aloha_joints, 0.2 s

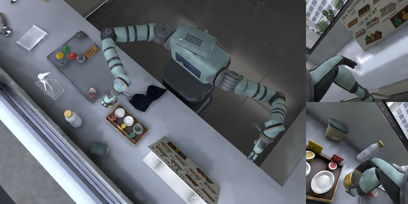R joints 99 63 -75 109 93 -103 122, 578 -180 104, 1 0 -100, 94 -35 1, 43, tips 13 12 105, 18 66 105, 3 68 105. L joints -35 57 80 124 117 -109 48, 253 563 145, 0 0 -100, -94 -34 0, 81, tips 13 10 103, 18 -89 104, 3 -89 105. Torso joints 171. Base. Camera 781 306 1479, -26 -22 -94, -68 73 2
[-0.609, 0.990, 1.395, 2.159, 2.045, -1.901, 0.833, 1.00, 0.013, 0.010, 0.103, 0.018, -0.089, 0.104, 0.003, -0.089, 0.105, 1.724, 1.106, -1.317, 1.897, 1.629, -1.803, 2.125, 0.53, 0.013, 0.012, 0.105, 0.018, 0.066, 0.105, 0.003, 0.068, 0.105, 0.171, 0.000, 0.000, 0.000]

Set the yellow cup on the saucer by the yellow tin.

[-0.609, 0.990, 1.397, 2.159, 2.046, -1.901, 0.832, 1.00, 0.013, 0.010, 0.103, 0.018, -0.089, 0.104, 0.003, -0.089, 0.105, 1.789, 0.959, -1.351, 1.848, 1.673, -1.873, 2.249, 0.35, 0.013, 0.023, 0.103, 0.017, 0.061, 0.105, 0.003, 0.062, 0.104, 0.171, 0.000, 0.000, 0.000]
